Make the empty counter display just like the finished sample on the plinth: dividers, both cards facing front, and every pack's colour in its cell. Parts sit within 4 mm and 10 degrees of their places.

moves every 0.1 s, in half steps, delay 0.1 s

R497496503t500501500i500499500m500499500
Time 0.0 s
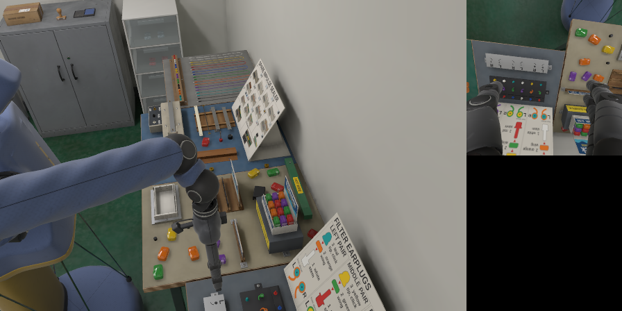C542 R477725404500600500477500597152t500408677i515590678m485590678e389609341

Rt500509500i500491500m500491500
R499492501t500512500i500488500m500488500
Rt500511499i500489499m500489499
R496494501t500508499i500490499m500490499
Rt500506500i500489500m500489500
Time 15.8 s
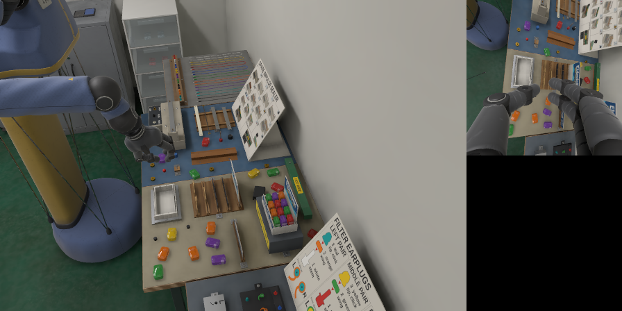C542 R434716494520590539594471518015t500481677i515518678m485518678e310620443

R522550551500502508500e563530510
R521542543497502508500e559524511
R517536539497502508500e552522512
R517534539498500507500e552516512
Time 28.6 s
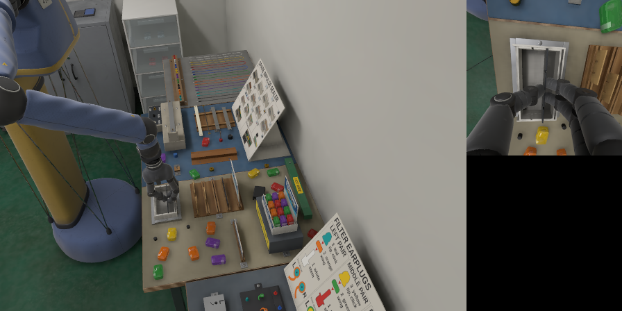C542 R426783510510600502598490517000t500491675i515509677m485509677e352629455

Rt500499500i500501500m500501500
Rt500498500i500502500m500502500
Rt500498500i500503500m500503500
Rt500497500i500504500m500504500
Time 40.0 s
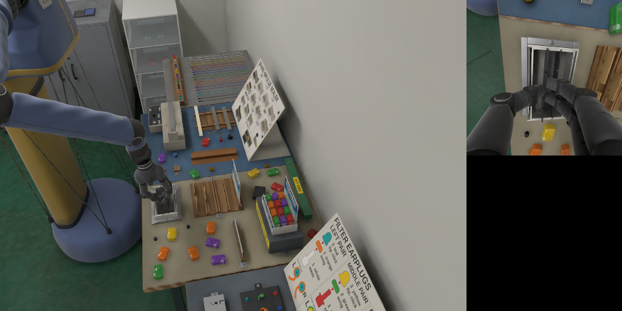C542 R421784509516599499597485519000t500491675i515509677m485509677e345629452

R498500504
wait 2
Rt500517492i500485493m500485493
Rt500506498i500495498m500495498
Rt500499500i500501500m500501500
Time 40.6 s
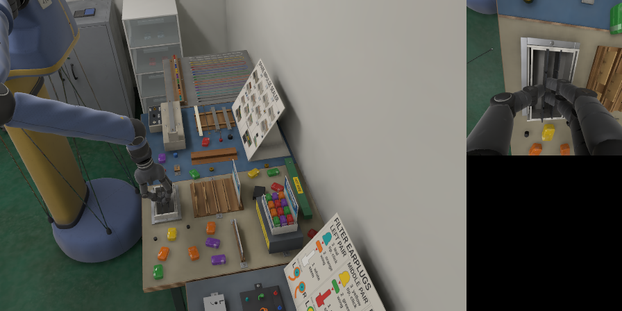C542 R421784509516599498597485519000t500491675i515509677m485509677e345629452

Rt500498500i500502500m500502500
Rt500497500i500502500m500502500
hold
Rt500497501
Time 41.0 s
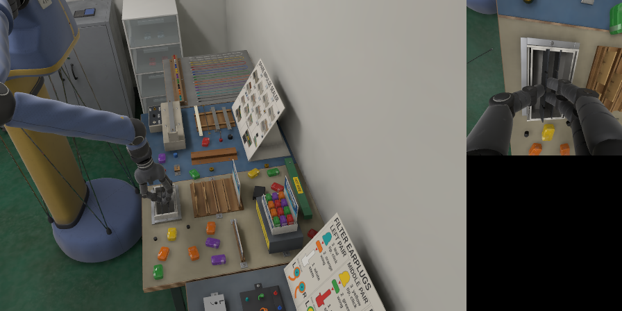C542 R421784509516599498597485519000t500490675i515512678m485512678e345629452

Rt500496501i500501500
hold
Rt500496501
Ri500501500
Rt500496502
Rt500495502
Ri500502500
hold
Rt500495502
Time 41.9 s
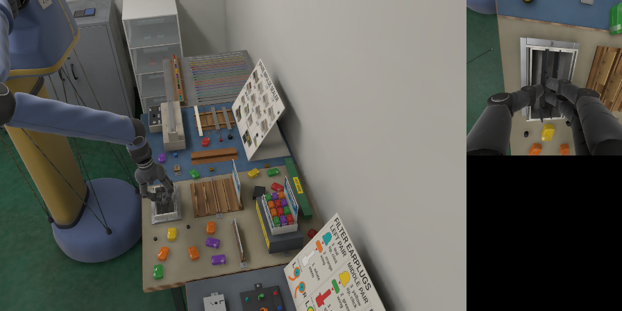C542 R421784509516599498597485519001t500488675i515512677m485512678e345629452

Ri500502501
hold
Rt500495502
Ri500502501
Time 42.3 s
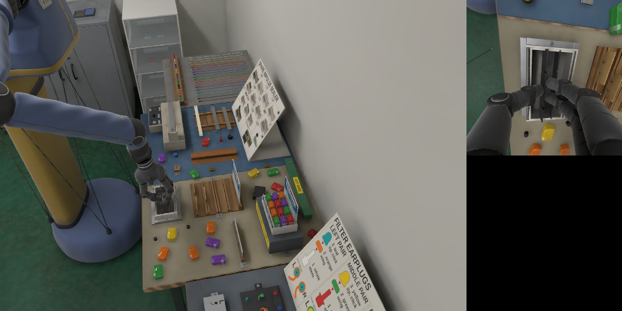C542 R421784509516599498597485519002t500488675i515512677m485512678e345629452

hold
Rt500495502
hold
Ri500503501
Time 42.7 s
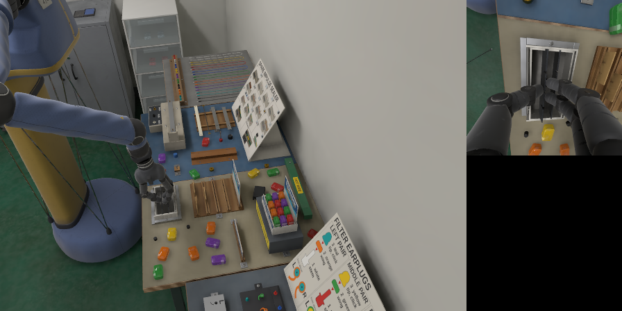C542 R421784509516599498597485519002t500487675i515512677m485512678e345629452

Rt500495502
hold
R496498501
Ri500503502
Rt500495502
R497496503
hold
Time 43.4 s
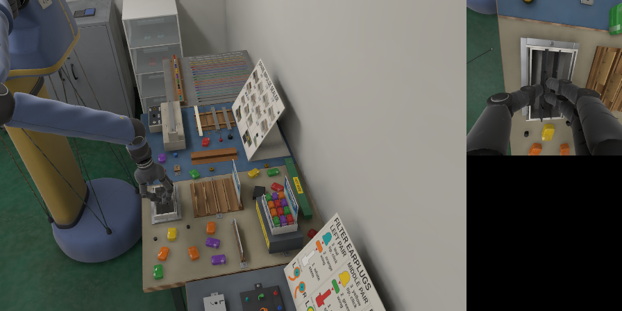C542 R421783509516599498597485519003t500487675i515513678m485512678e345629452

R499494501
R497492500
R496488501t500497501i500502500
R497486503
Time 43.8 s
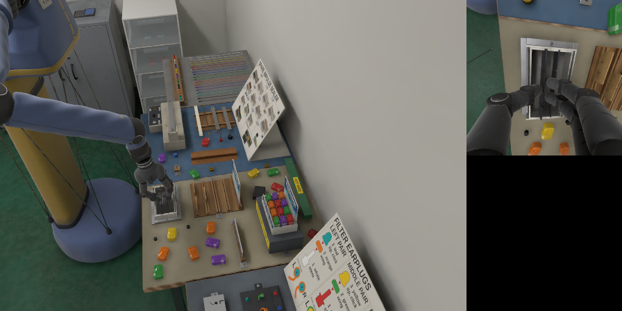C542 R421783509516599498597485519005t500485676i515514679m485512678e345629452

R497486503i500499499
R499488501t500501500m500501500
R500490503m500502500
hold
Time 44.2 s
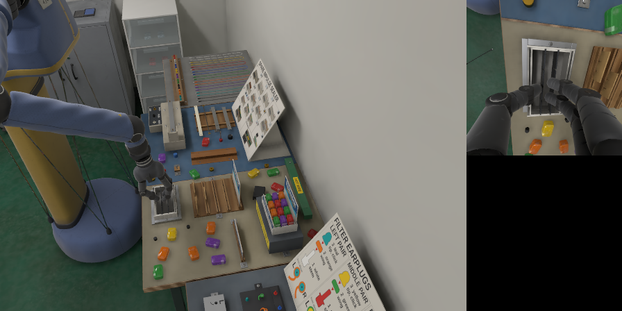C542 R421780509516599498597484519007t500483677i515514678m485512678e343628451

hold
R504494499t500497500i500503500m500503500
R516490499t500496500i500504500m500504500e515492505
R540484496500500503500e533494513
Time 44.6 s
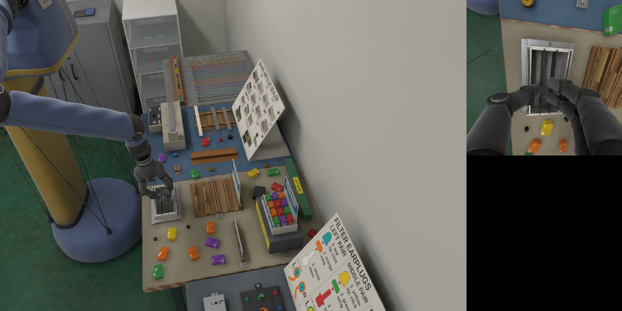C542 R421780509516599498597485519008t500484676i515514678m485514678e344628451

R568480492501500504500e547498519
R591482487504500507500e562500527
R607486484502500509500e580502538
R598492486502502509500e580504540
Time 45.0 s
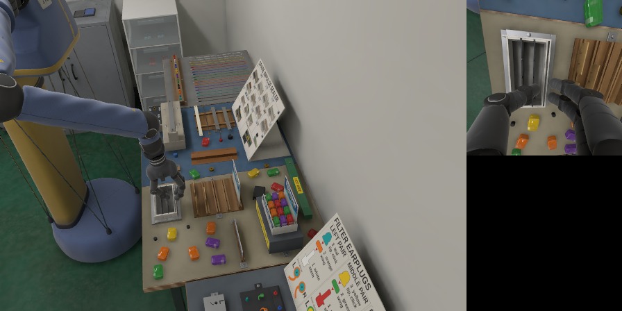C542 R435777507513599500597488519014t500481677i515518678m485518678e353627455

R581496491501502507500
R550498492
R524498497
R504498499
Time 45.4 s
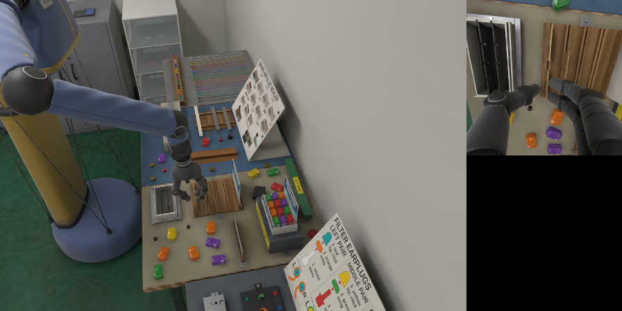C542 R453777504507600502598493518015t500481676i515518678m485518678e367627462

R499498501
hold
hold
R500506503
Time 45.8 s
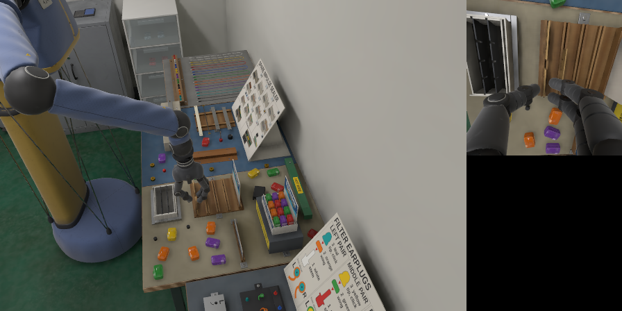C542 R454777504507600501598492518015t500481676i515518678m485518678e368628463

R503518503
R503526503
R503528503
R500522503
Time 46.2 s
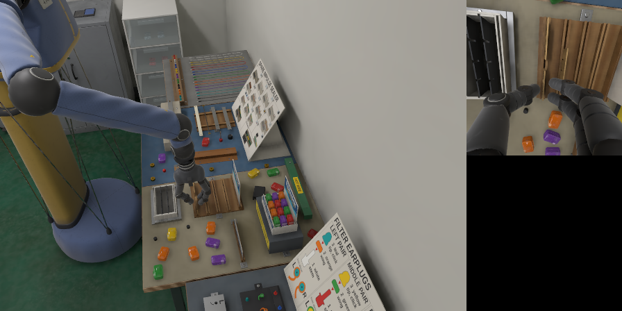C542 R455781504507600501598493518015t500481676i515518678m485518678e370630464

R499512501
R500502503
hold
hold
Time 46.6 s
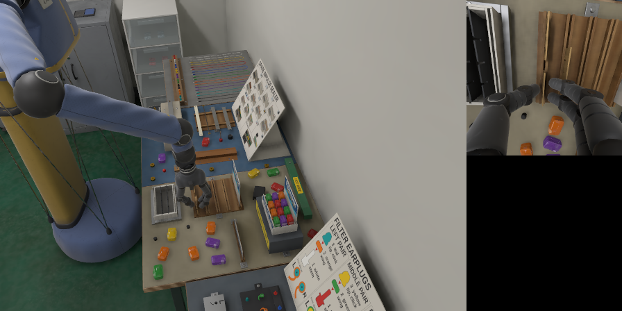C542 R456785504507600501598493518015t500481676i515518678m485518678e371632465

hold
Rt500505500i500496500m500496500
hold
Rt500505500i500496500m500496500
Rt500505500i500495500m500496500
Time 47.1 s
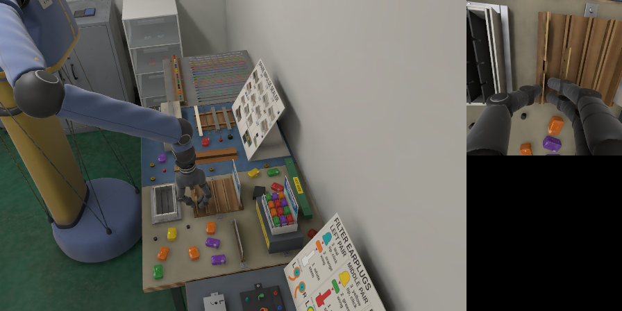C542 R456785504507600501598492518007t500485676i515515678m485515678e371632465

Rt500505500m500496500
Rt500505500i500495500m500496500
Rt500499500i500495500m500495500
Rt500505497i500496498m500496498
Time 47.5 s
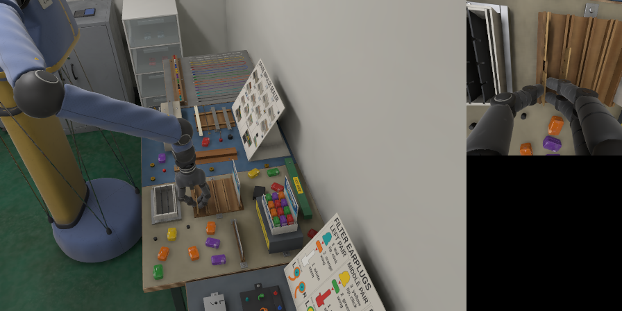C542 R456785504507600501598492518000t500489677i515511678m485511678e371632465

Rt500515492i500490495m500490495
Rt500525487i500484492m500484492
Rt500526486i500482491m500483491
R499492501m500482491
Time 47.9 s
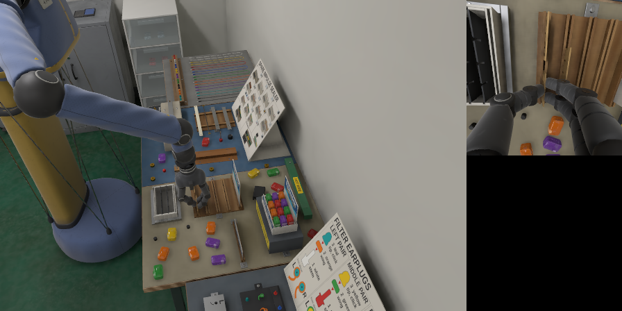C542 R455785504507600501598493518000t500490676i515509677m485509677e371632465

R496484501500494500500
R493476501500486500500e501486499
R483468499500472500500
R472462499499452501500
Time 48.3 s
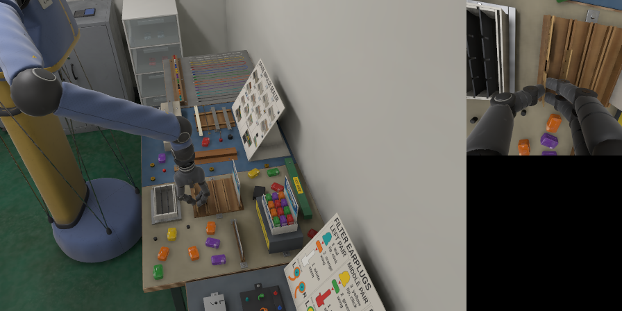C542 R455783504507600502597493523000t500491676i515509677m485509677e370630465

R458460498500434503500
R445462496500420503500e471468480
R439468493500414503500e468470480
R435476494500412503500e467480482
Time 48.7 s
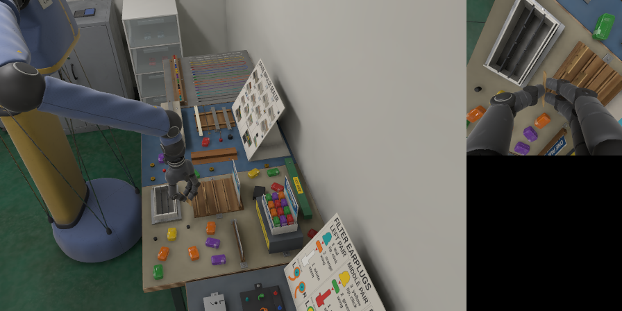C542 R446775503505600504576493565000t500491676i515509677m485509677e364623460

R436488496501412501500e468486483
R436500496503414500500e470498484
R445510496503424500500e464520484
R456516497503438500500e467530487
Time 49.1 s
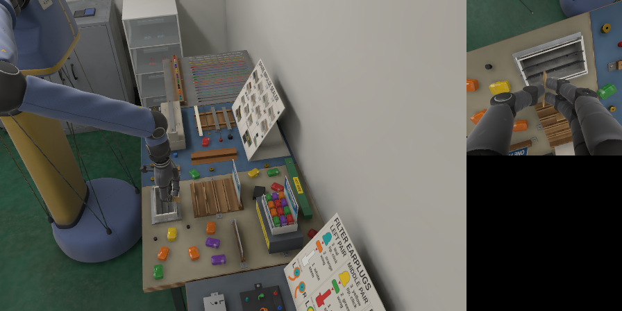C542 R431773502501600507511493599000t500491676i515509677m485509677e355620455

R469516499501456501500e485522495
R483512499501476501500
R494504503500490500500
R497500503500496500500
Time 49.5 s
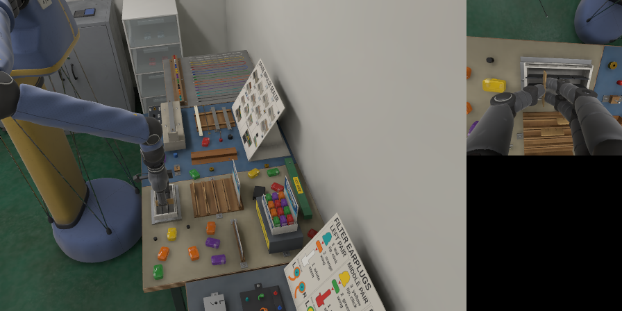C542 R426776501499600508484492598000t500491676i515509677m485509677e350624454

hold
hold
R496502498503500500500
R493508495504500499500
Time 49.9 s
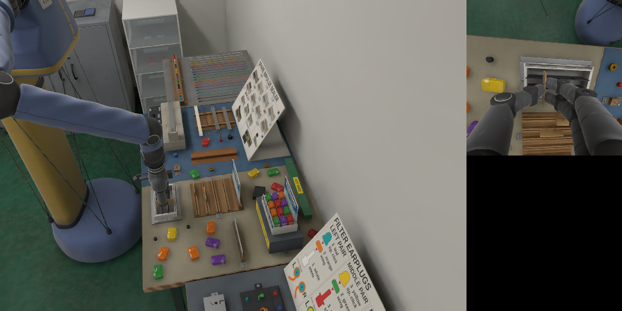C542 R425777501498600508482491598000t500491676i515509677m485509677e350624454

R494510497
R499510501501500499500
R499510501
R497510503
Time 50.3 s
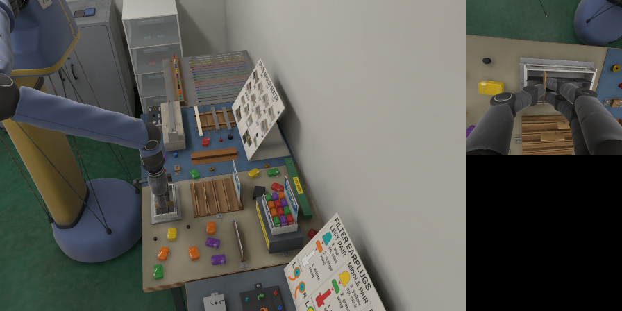C542 R425779500499599510482490598000t500491676i515509677m485509677e350625453

R497506503
R497502503
hold
R499498501
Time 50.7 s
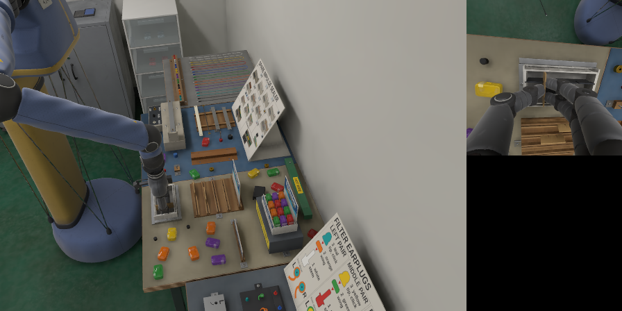C542 R425782500499599510482489598000t500491676i515509677m485509677e350626454

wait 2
Rt500518491i500486494m500486494
Rt500506497i500495498m500495498
Rt500499500i500501500m500501500
Rt500498500i500502500m500502500
Rt500497500i500503500m500503500
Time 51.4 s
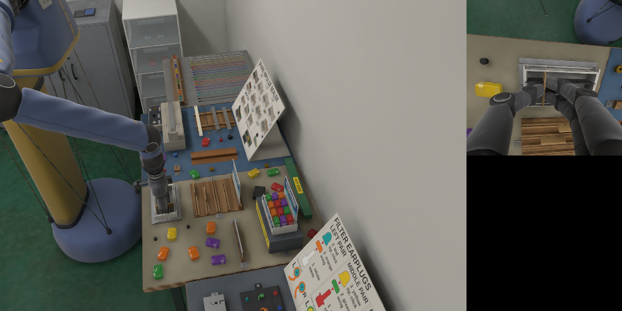C542 R425782500499599510482489598000t500489676i515510678m485510677e350626454

hold
Ri500502500
hold
hold
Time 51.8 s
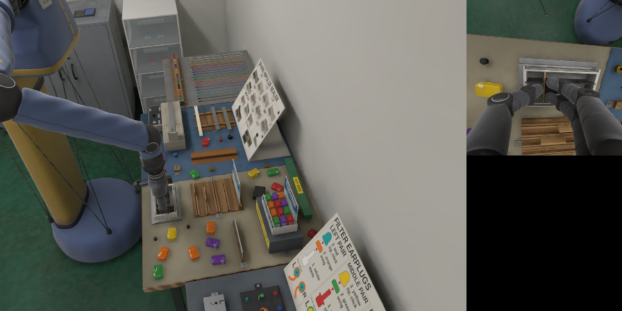C542 R425782500499599510482489598004t500486676i515513678m485513677e350626454

Rt500499500
Rt500498500i500501500m500501500
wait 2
R497494503t500496500i500504500m500504500
R498490504500502500500
R504482507499512501500
R509476513499524501500
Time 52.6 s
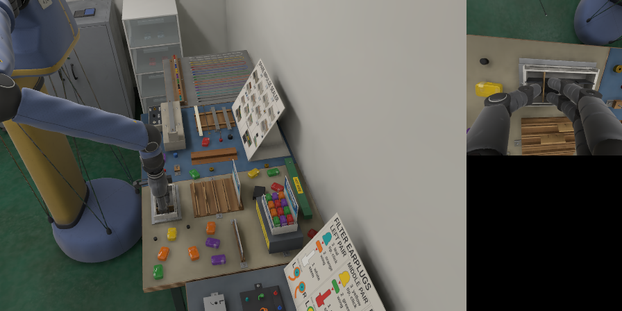C542 R425781500499599511483489598012t500482676i515517678m485516677e350626454

R519476523497542503500
R528478534496560501500e522500509
R538480544496572501500
R540486547497578503500
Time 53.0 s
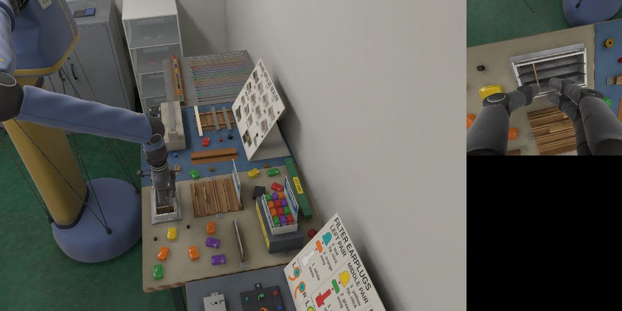C542 R430777505501600509514491599014t500481676i515518678m485518678e353626455

R543492550497582503500
R546494550497584500500e548514526
R547496552499582499500
R544500552499582499500
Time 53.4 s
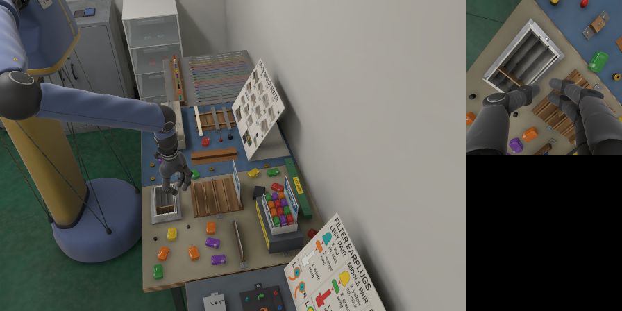C542 R440775515504600505569493572014t500481676i515518678m485518678e362628459

R538504544499572499500
R534504537500556497500
R520504525500536497500
R511502515500520497500e516506512
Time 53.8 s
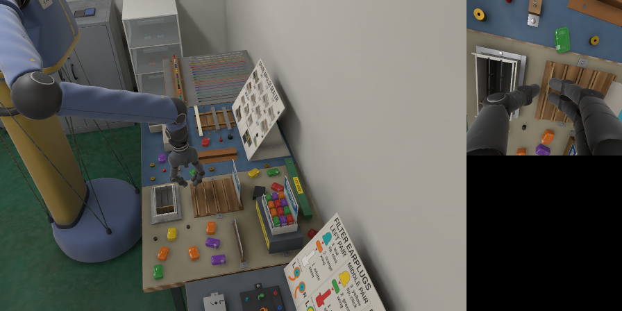C542 R449776524507600502596493527014t500481676i515518678m485518678e370634465

hold
R498496504500502500500
hold
hold
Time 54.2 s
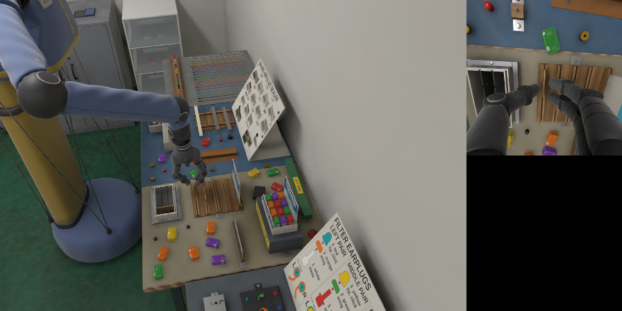C542 R451777526507600502598492517014t500481676i515518678m485518678e372634466

R500508500
R501518501
R501526504499498499500
R503528503
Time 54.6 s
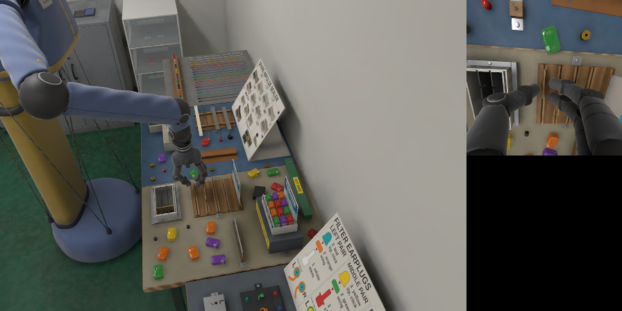C542 R451779526507600502598493517014t500481676i515518678m485518678e373635467

R500520500
R499512501
hold
hold
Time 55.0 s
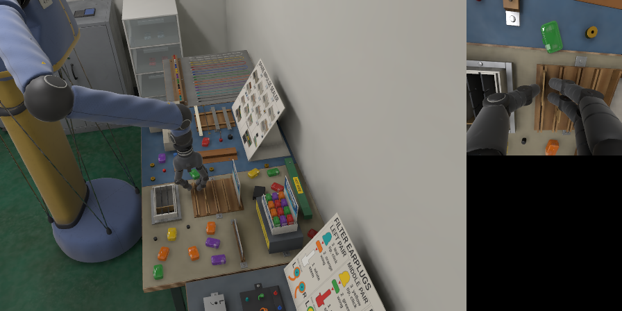C542 R452785526508600501598492518014t500481676i515518678m485518678e374638468

hold
hold
Rt500503500i500497500m500497500
Rt500504500i500496500m500496500
hold
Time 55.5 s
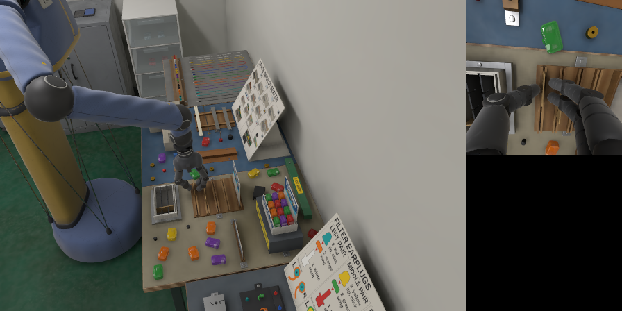C542 R452785526508600501598492518014t500481676i515518678m485518678e374638468

Rt500504500i500496500m500496500
Rt500504500i500496500m500496500
Rt500504500i500496500m500496500
Rt500504500i500496500m500496500
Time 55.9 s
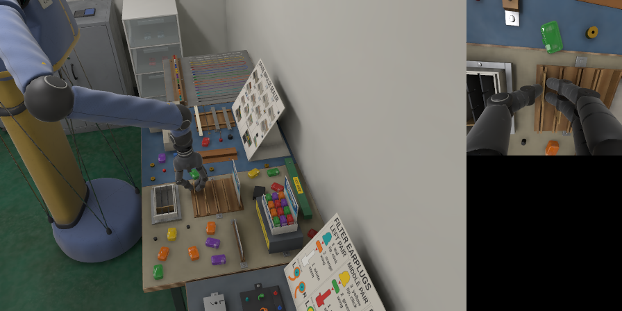C542 R452785526508600501598492518003t500486676i515513678m485512678e374638468

Rt500499500i500496500m500496500
Rt500504499i500497499m500497499
Rt500514494i500491496m500491496
Rt500524488i500485492m500485492
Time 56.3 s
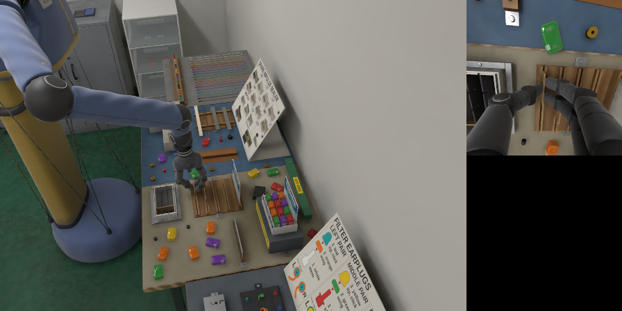C542 R452785526508600501598492518000t500487677i515510678m485509678e374638468

Rt500525486i500482491m500482491
Rt500525486i500481491m500481491
R499494501
R499490501500498500500
R496480501500492500500
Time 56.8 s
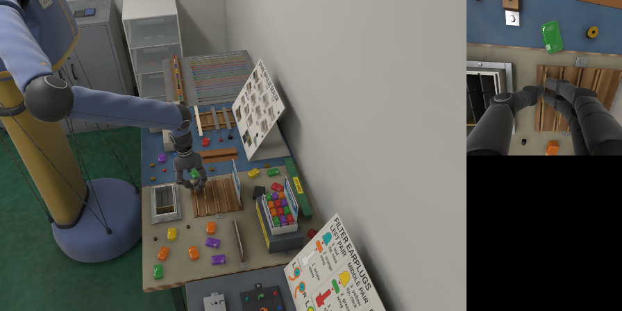C542 R452785526508600501598492518000t500490676i515509677m485509677e374638468

R490470501499480501500
R479462498499462501500
R469460493499444501500e481468482
R458464490500426503500e477468481
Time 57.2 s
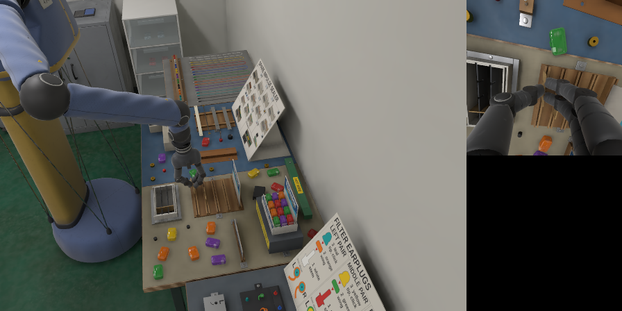C542 R450780526507600502595493530000t500490676i515509677m485509677e372635466

R447472486498416504500e473472479
R438482486500412503500e470476479
R437492487501412501500
R438500486501414501500
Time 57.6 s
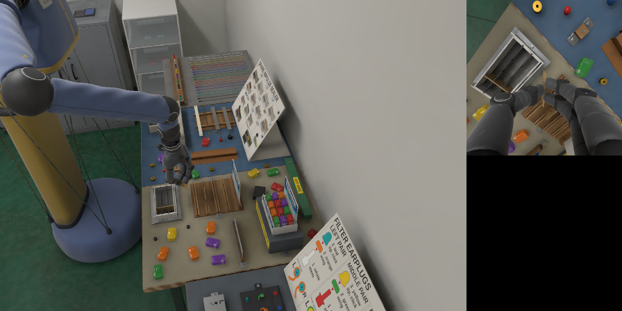C542 R438774523504600504557494582000t500490676i515509677m485509677e365628461

R438508486501418501500
R447510489503430500500e479492489
R458510490503446500500e485494492
R475506496503466500500
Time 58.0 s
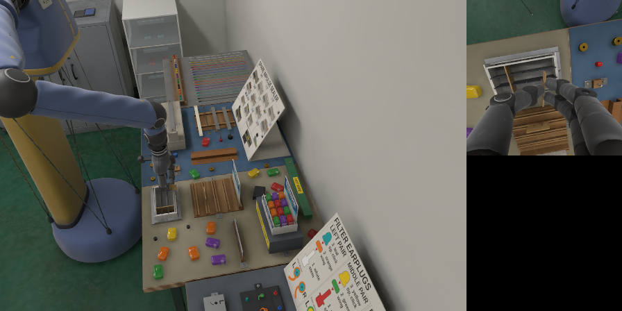C542 R425776520500600507499493600000t500490676i515509677m485509677e358625457

R483504499501482501500
hold
hold
hold
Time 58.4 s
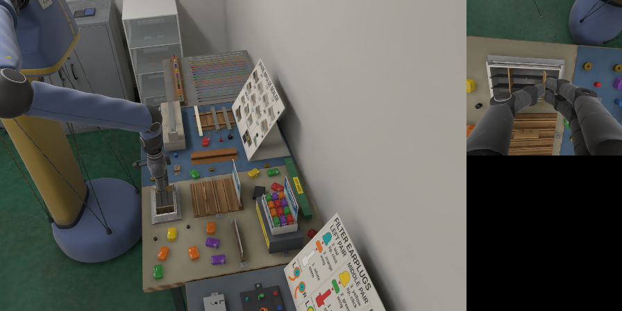C542 R422777519499600508482492598000t500490676i515509677m485509677e357625456

R497502500501500499500
R496506498501498499500
R496510498
R499510501
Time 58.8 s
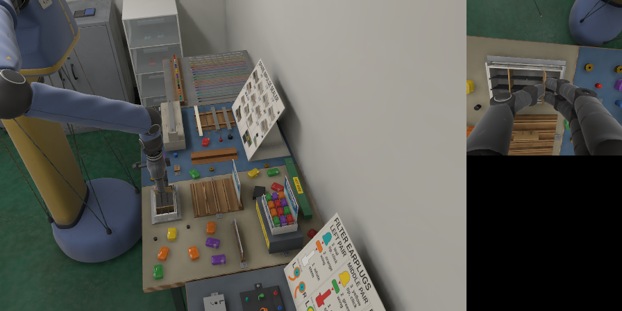C542 R422778518499600509481491598000t500490676i515509677m485509677e356626456

R499512501
R499510501
R497506500
R497502503
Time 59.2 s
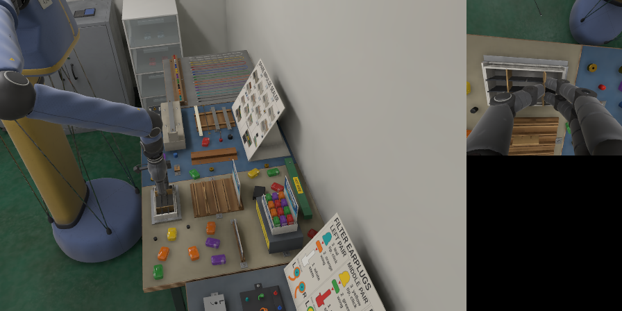C542 R422781518499600509481491598000t500490676i515509677m485509677e357627457

R497500503
hold
hold
Rt500512494i500490496m500490496
Rt500501500i500499500m500499500
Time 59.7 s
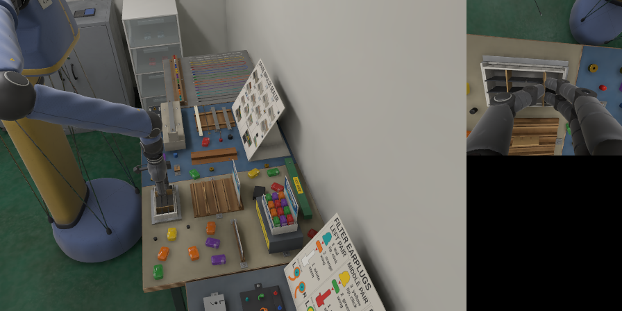C542 R422782518499600509481491598000t500490676i515509677m485509677e357627457

Rt500499500i500501500m500501500
Rt500498500i500503500m500503500
Rt500498499i500504500m500504500
Ri500503500m500503500
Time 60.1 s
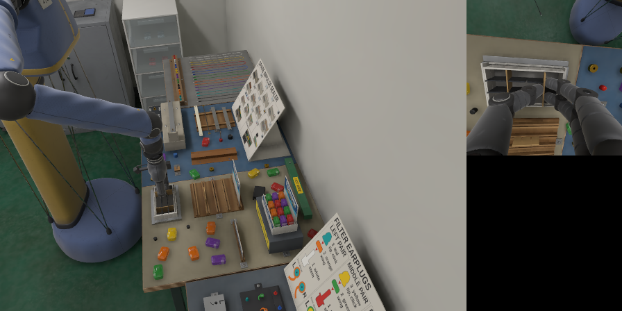C542 R422782518499600509481491598001t500487676i515511677m485510677e357627457

Rm500503500
Ri500502500
hold
Ri500502500
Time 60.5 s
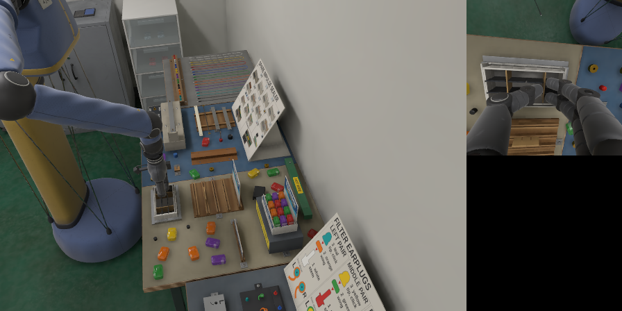C542 R422782518499600509481491598004t500486676i515513677m485513677e357627457

Ri500502501m500501501
Ri500501501
hold
Ri500499500
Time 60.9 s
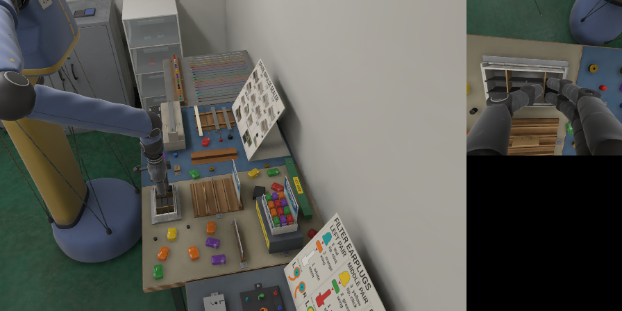C542 R422782518499600509481491598005t500486676i515514678m485513677e357627457

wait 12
Rm500500501
Rm500499500
Rm500499500
Rt500496500i500503500m500504500
R499494501i500504500m500506500
